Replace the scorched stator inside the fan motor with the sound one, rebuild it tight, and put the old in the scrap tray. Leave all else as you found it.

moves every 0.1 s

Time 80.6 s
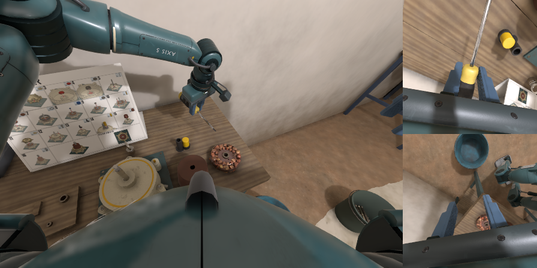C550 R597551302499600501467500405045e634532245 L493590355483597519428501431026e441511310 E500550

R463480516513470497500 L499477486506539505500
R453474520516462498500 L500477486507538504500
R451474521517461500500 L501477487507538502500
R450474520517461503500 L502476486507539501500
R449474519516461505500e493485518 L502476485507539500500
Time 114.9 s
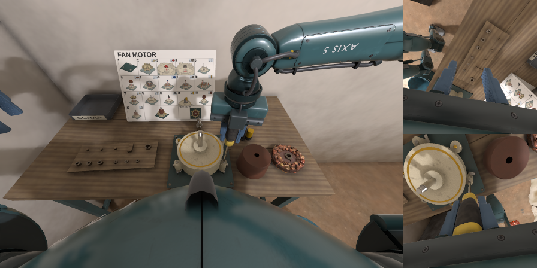C550 R519577311502600500597498475029e593511301 L402552302500600500466500594044e366530246 E500550

R500500500500560500500
R500499501500560500500e499486495
R500500500500560500500
R500500501500560500500
R500500500500560500500e496488496
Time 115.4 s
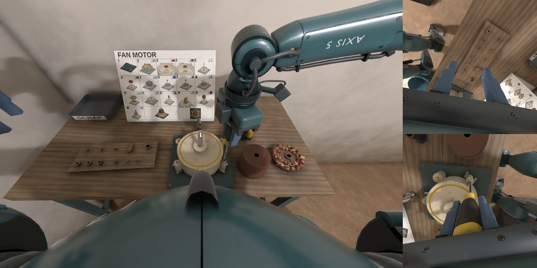C550 R519577311502600501534500406029e592505299 L402552302500600500466500594044e366530246 E500550

R500500501500560500500
R500500501500560500500e495485494
R500500501500560500500
R500500500500560500500
R501500500499560500500e494485494
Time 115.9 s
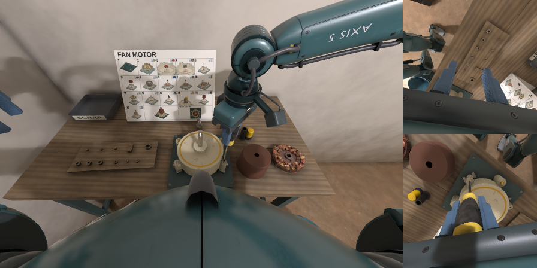C550 R519577311502600501425503434029e589498296 L402552302500600500466500594044e366530246 E500550

R501500500499560500500
R500499500500560500500
R500500500500560500500
R501500500500560500500e490483491
R501500500500560500500
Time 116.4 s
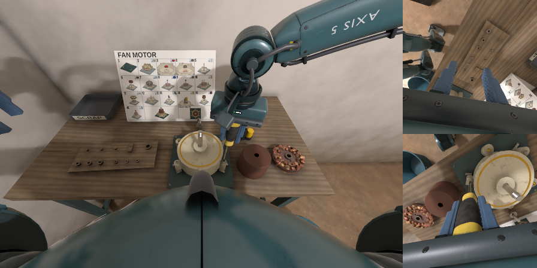C550 R520577312503600501406502535029e585490292 L402552302500600500466500594044e366530246 E500550

R500499500500560500500
R500500499499556500500
R500502500499536500500
R500504500500514500500
R500505500
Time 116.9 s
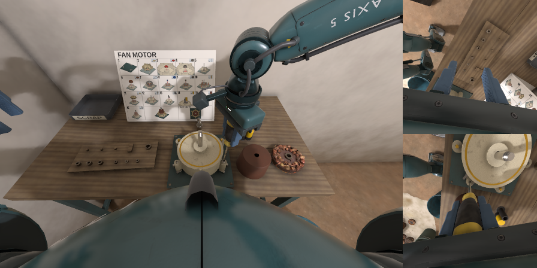C550 R520578312503600500456501590029e580484289 L402552302500600500466500594044e366530246 E500550

R500504500500496500500
R500505500500476500500e503507505
R500504500500453500500e509514508
R500504500500441500500e512518511
R500504500500439500500e513520511
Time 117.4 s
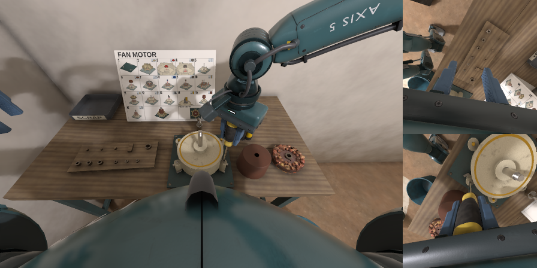C550 R520578312503600501416502554029e583488292 L402552302501600500466500594044e366530246 E500550

R500504500500439500500e512519510
R500504500500439500500e511518509
R501504500500439500500e510518509
R500504500500439500500e509518508
R500504500500438500500e508517507
